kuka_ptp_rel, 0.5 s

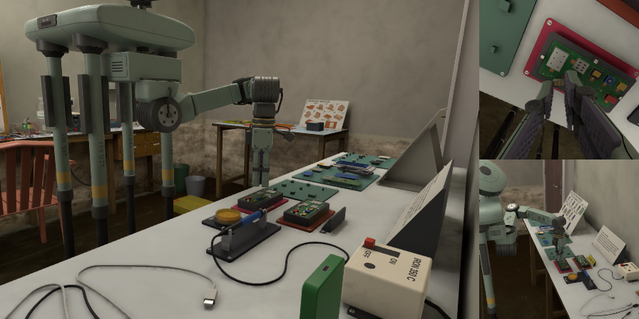R joints -80 103 81 132 74 88 -80, 565 72 58, -1 1 -100, 46 -89 -1, 13. Torso joints 608. Base. Camera 999 -647 289, -57 80 -21, 81 58 3

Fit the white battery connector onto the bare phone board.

PTP_REL {A1 4.87, A2 -2.52, A3 -0.28, A4 2.06, A5 2.07, A6 1.22, A7 17.51}
GRIP(10.0)
